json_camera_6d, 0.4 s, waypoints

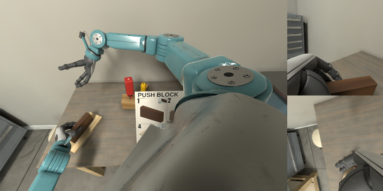R -336 -86 525, -80 55 -25, 4 47 88, 96, tips 15 -12 123, 21 106 124, 4 106 125. L -341 162 591, 25 -9 96, 93 29 -21, 24, tips 14 -26 124, 25 -65 126, 2 -65 126. Base. Head -55 49. Camera 627, 0 -65 -76
{"right": {"position": [-0.336, -0.086, 0.525], "rotation": [-0.603, -0.692, 0.397, 0.041, 0.469, 0.882], "gripper": 0.096, "thumb": [0.015, -0.012, 0.123], "index": [0.021, 0.106, 0.124], "middle": [0.004, 0.106, 0.125]}, "left": {"position": [-0.341, 0.162, 0.591], "rotation": [0.261, -0.952, -0.158, 0.933, 0.291, -0.213], "gripper": 0.024, "thumb": [0.014, -0.026, 0.124], "index": [0.025, -0.065, 0.126], "middle": [0.002, -0.065, 0.126]}, "base": [0.000, 0.000, 0.000], "head": [-0.965, 0.862]}

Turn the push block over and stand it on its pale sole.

{"right": {"position": [-0.335, -0.086, 0.525], "rotation": [-0.603, -0.692, 0.397, 0.041, 0.470, 0.882], "gripper": 0.096, "thumb": [0.015, -0.012, 0.123], "index": [0.021, 0.106, 0.124], "middle": [0.004, 0.106, 0.126]}, "left": {"position": [-0.340, 0.162, 0.592], "rotation": [0.262, -0.952, -0.157, 0.933, 0.291, -0.212], "gripper": 0.042, "thumb": [0.015, -0.016, 0.124], "index": [0.023, -0.079, 0.125], "middle": [0.003, -0.077, 0.125]}, "base": [0.000, 0.000, 0.000], "head": [-0.965, 0.862]}
